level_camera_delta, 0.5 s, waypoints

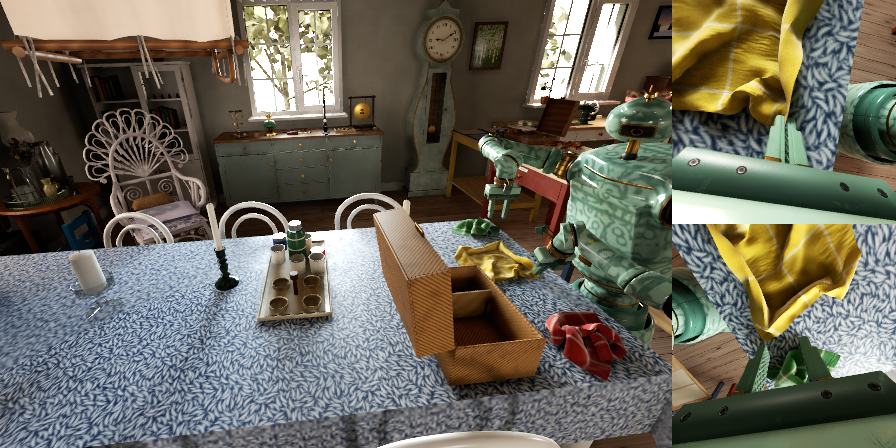R 613 536 1127, 0 100 0, -100 0 8, 41. L 679 654 913, -4 91 42, 100 1 9, 2. Base. Camera 683, -1 44 90, 100 3 0

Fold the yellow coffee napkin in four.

R544585520501476500491 L500500500500500500498 B500500500
